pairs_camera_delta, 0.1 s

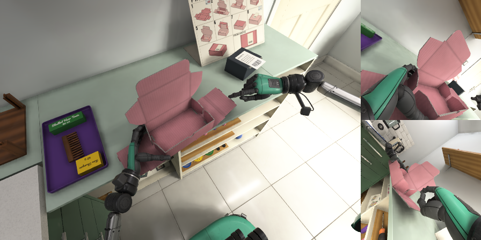R 236 -87 648, -57 23 78, -82 -19 -54, 0, tips 33 78 94, 28 110 121, 5 41 64, -10 37 58, -22 38 55. L -80 68 586, 79 -41 46, 60 70 -40, 96, tips 13 29 113, 22 -124 112, 5 -122 116, -12 -119 114, -27 -114 95. Base. Camera 1464, -3 -56 -83

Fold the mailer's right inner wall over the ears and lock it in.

R: position x=+8 y=+5 z=+2 rotation rx=+0.0 ry=+1.1 rz=+1.7 thumb thumb_x=+0 thumb_y=+0 thumb_z=+0 index index_x=+0 index_y=+0 index_z=+0 middle middle_x=+0 middle_y=+0 middle_z=+0 ring ring_x=+0 ring_y=+0 ring_z=+1 little little_x=+0 little_y=+0 little_z=+0 | L: position x=+0 y=+2 z=+5 rotation rx=-0.3 ry=+0.9 rz=-0.5 thumb thumb_x=+0 thumb_y=-2 thumb_z=+1 index index_x=+0 index_y=+2 index_z=+1 middle middle_x=+1 middle_y=+3 middle_z=+1 ring ring_x=+1 ring_y=+3 ring_z=+1 little little_x=+0 little_y=+0 little_z=+0 | base forward=+0 left=+0 turn_left=+0.0
